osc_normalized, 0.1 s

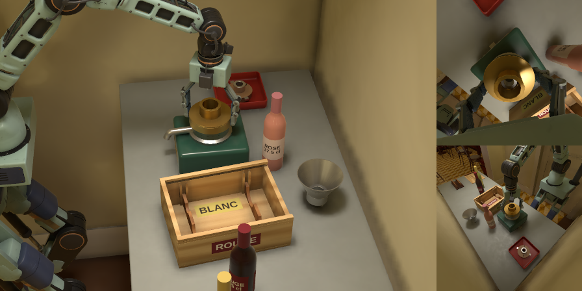R 574 8 136, 0 0 -100, 92 -39 0, 113. Base. Camera 407 -1457 1373, 9 73 -67, 99 -12 1

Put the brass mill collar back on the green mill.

[0.000, -0.006, -0.002, 0.007, 0.000, -0.345, -0.50, 0.000, 0.000, 0.000]
